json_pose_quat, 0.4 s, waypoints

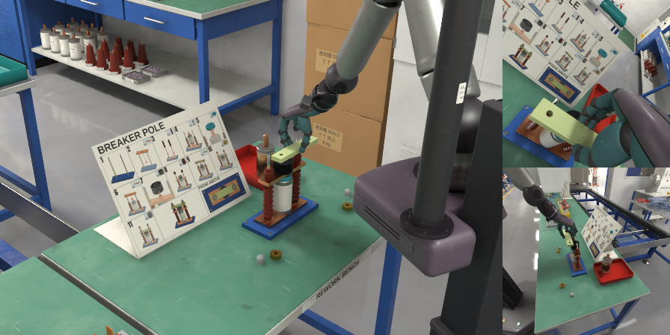R 521 87 1036, 0 0 -100, 91 42 0, 27, tips 15 26 124, 24 67 125, 6 67 125, -10 43 56, -22 42 51. Camera -733 795 1756, 80 -37 -48, -42 -91 1
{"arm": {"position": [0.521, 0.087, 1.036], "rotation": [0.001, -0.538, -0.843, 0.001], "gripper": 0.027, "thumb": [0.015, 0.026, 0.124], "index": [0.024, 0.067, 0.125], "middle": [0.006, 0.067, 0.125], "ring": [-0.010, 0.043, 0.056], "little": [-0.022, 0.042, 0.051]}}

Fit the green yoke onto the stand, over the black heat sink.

{"arm": {"position": [0.555, 0.102, 1.046], "rotation": [0.000, -0.539, -0.843, 0.000], "gripper": 0.012, "thumb": [0.017, 0.048, 0.118], "index": [0.023, 0.058, 0.123], "middle": [0.006, 0.056, 0.122]}}
